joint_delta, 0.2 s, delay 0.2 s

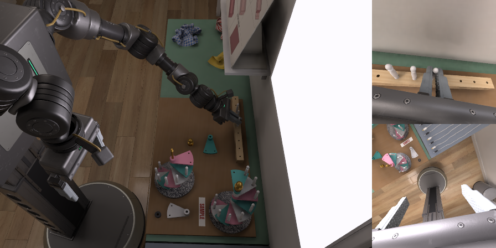R joints 155 14 -125 127 -40 41 -158, 369 -118 575, 0 0 -100, 0 -100 0, 110. L joints 26 43 -54 67 2 -24 69, 637 459 79, 78 10 -62, 13 -99 0, 8. Torso joints 921. Base. Camera 651 -323 1140, -17 54 -82, 96 29 -1

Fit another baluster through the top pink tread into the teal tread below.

L499534516569469466510495 B500500500
